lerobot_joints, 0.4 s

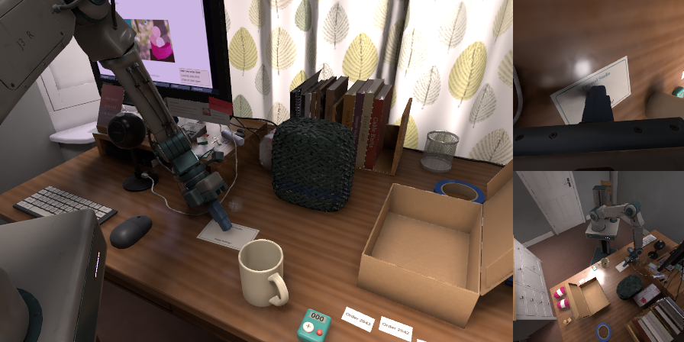R joints -68 64 -10 98 142 -41 57, 391 341 15, 37 -45 -81, 51 -63 58, 0. Torso joints 592. Camera 308 -265 524, 22 83 -52, 96 -29 -4
{"j1.pos": -68.2, "j2.pos": 63.8, "j3.pos": -9.8, "j4.pos": 97.7, "j5.pos": 142.0, "j6.pos": -40.6, "j7.pos": 57.2, "grip.pos": 0, "t1.pos": 591.9}

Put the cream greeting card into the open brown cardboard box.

{"j1.pos": -71.8, "j2.pos": 62.6, "j3.pos": -10.8, "j4.pos": 104.3, "j5.pos": 139.7, "j6.pos": -36.3, "j7.pos": 61.3, "grip.pos": 0, "t1.pos": 591.4}
